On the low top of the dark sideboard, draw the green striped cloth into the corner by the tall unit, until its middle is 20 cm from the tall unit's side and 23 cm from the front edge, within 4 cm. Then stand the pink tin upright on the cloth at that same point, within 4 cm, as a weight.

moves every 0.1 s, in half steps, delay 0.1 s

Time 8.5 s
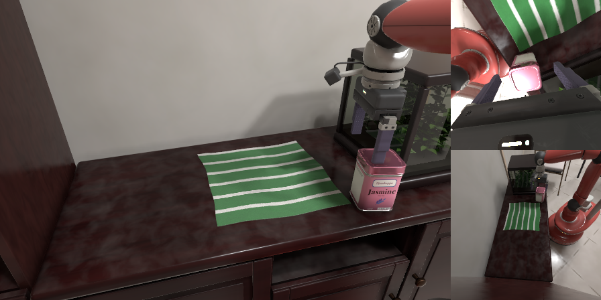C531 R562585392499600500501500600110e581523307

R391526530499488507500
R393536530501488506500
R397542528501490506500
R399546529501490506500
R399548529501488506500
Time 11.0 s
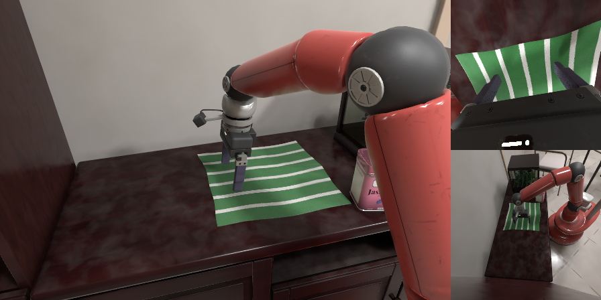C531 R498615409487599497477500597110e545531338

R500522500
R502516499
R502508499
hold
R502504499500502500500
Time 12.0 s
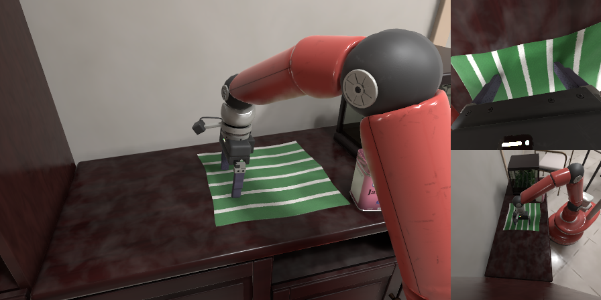C531 R495619409487599497478500598110e543532339

R429504483
R415504481
R405504478
R403504477
R403504477
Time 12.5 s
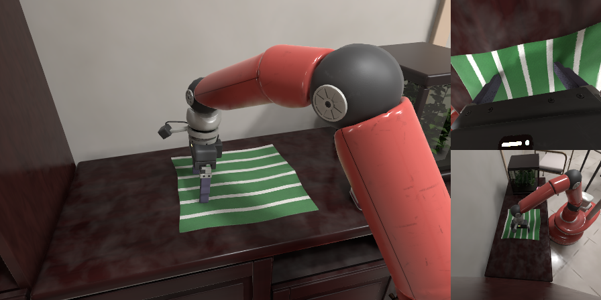C531 R474619404488599497478500598110e533536340

R403504477
R403504477
R403504477
R403504477
R403504477
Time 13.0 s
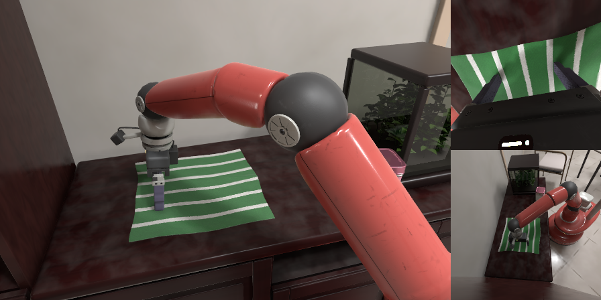C531 R449619399488599497478500598110e520545342

R403504477
R410504479
R419504481
R437504486
R454504490
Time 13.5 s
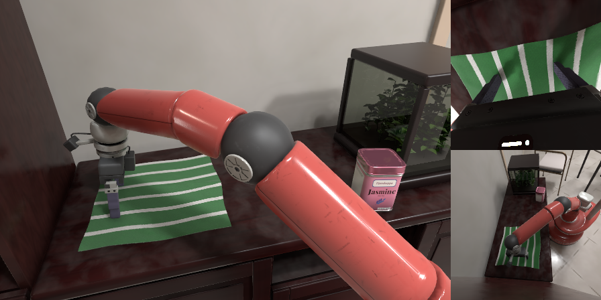C531 R428619394488599497478500598110e506559345

R475504493
hold
hold
hold
R506488499
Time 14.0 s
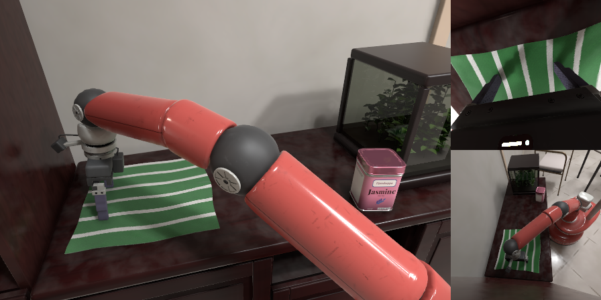C531 R425619394487599497478500598110e504562346

R517472499
R539448498
R560436498500502500500e538446477
R583442496499504498500
R601458495500506496500
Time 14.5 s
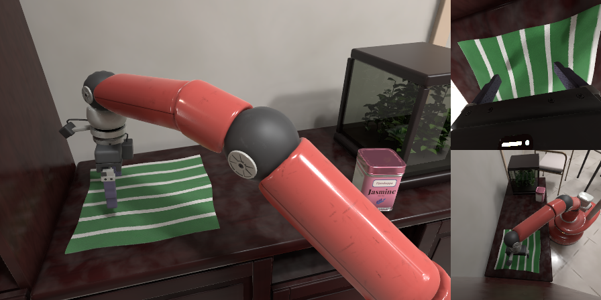C531 R436607393488599497479500598110e513551341

R612468497500508496500
R614472496501506497500
R614474496501506497500
R615474498500506496500
R612474497498506496500
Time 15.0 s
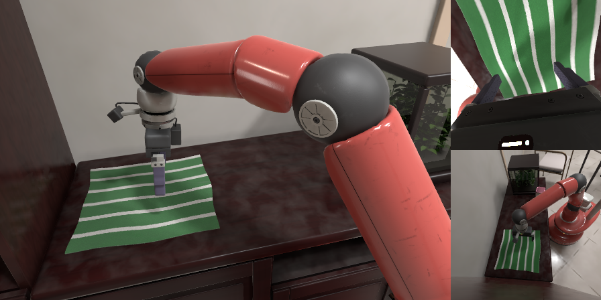C531 R465600392490600499485500599110e534534332

R614474496498506496500
R614474496500506496500
R614476496500506496500
R613476494500506496500
R614474496500506496500
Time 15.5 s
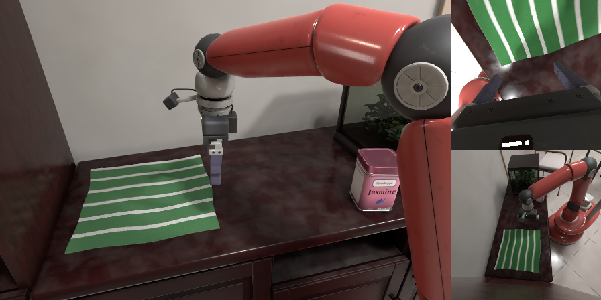C531 R495594391493600499491500600110e554525324

R614474496500506496500
R612476497498506496500
R614476496498506496500
R614478496500506496500
R614480496501506497500
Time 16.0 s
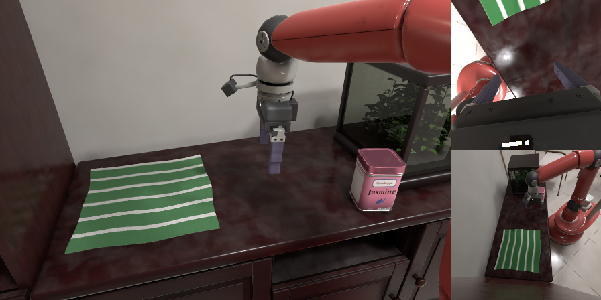C531 R524588390496600499496500600110e571523315

R613482494501506497500
R616484495500506496500
R616488495500506496500
R614492496500506496500
R614494496500506496500
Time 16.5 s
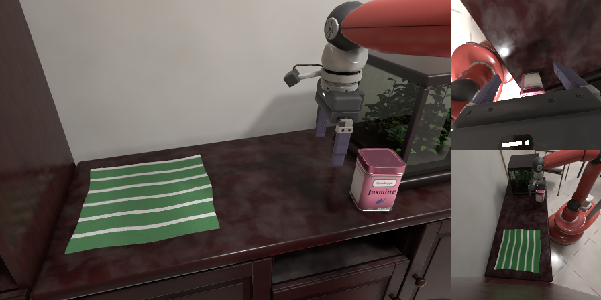C531 R554584389498600500502500600110e583523306

R608494496
R594498496e530506483
R571500497
R549500498
R526498499
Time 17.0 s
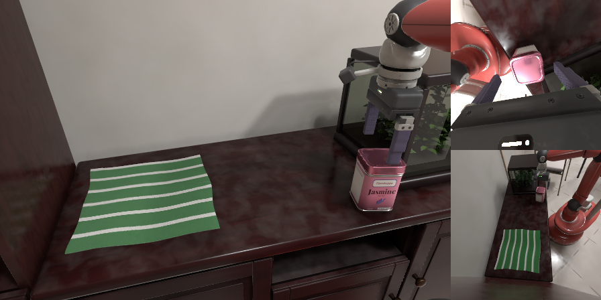C531 R576584388499600500503500600110e590524302

hold
hold
hold
hold
R498500501
